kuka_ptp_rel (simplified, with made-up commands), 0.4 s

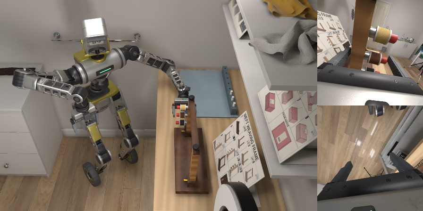R joints -24 129 35 112 -55 81 -140, 376 -275 272, 0 0 -100, 0 100 0, 110. L joints 20 54 -25 101 -49 16 -74, 561 227 187, 78 -63 1, -63 -78 1, 107. Torso joints 386. Base. Camera 1466 -664 1437, -58 45 -68, 62 79 0

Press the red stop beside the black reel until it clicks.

L: PTP_REL {A1 -0.30, A2 -0.54, A3 0.46, A4 -0.52, A5 -0.06, A6 0.89, A7 -0.81}
